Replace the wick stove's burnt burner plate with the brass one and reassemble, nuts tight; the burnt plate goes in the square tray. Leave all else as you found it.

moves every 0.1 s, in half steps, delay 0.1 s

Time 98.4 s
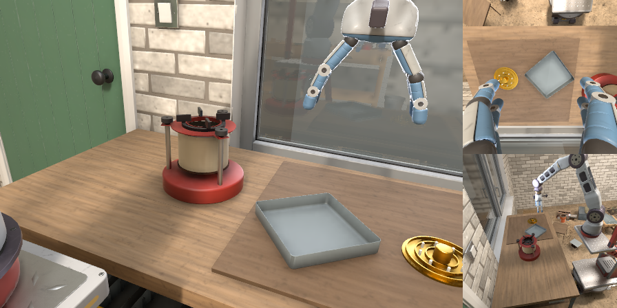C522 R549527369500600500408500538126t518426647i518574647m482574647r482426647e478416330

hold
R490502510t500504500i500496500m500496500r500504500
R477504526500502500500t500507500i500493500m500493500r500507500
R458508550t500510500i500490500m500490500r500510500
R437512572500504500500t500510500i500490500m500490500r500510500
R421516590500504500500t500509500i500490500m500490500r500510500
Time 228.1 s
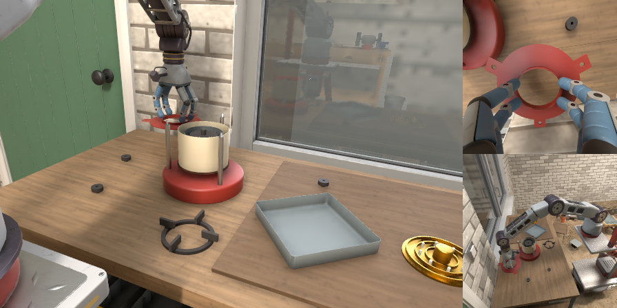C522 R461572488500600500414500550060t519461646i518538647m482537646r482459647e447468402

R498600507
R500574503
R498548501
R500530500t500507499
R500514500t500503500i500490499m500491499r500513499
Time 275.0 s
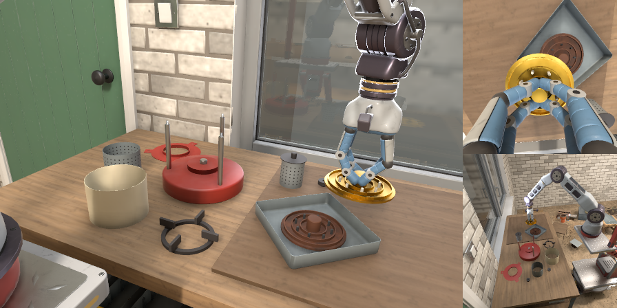C522 R561564391501600500414501550000t519494645i518505645m482505645r482494645e500440351

R403452558
R401452559
R403454561
R401460562
R398466562
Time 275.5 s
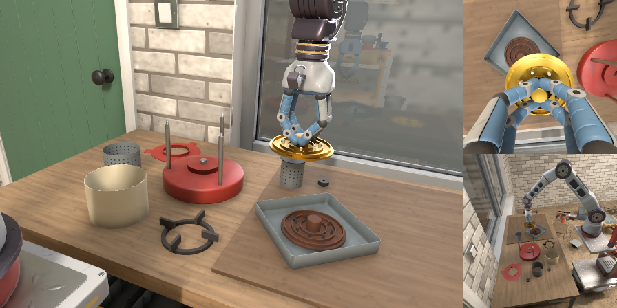C522 R535552407501600500414501550000t519494645i518505645m482505645r482494645e482429355

R397474563
R398482565501500502500
R397488563
R397492563
R400496561
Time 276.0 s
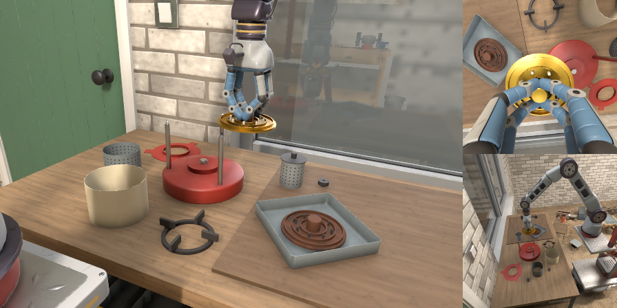C522 R508546423501600500414501550000t519494645i518505645m482505645r482494645e467425361

R410496555
R433496541
R456496528
R479498512
R493498503
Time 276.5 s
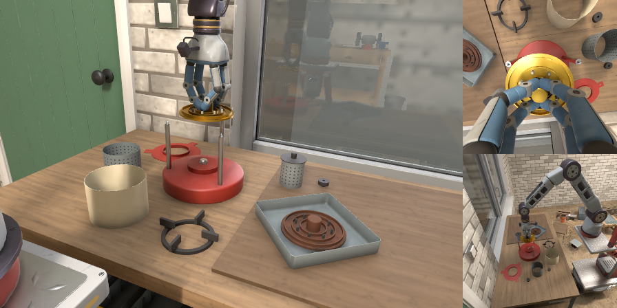C522 R487545436501600500414501550000t519494645i518505645m482505645r482494645e457425367

hold
hold
hold
hold
hold
R500516500
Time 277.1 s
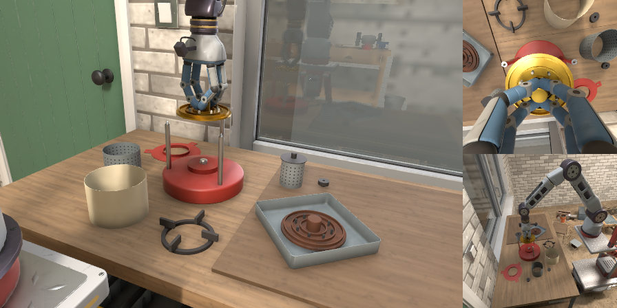C522 R486545437500600500414500550000t519494645i518505645m482505645r482494645e457425367

R500540500502500499500
R500572500
R499590498
R500598500
R500586500t499499502i500500502m500500502r500501501
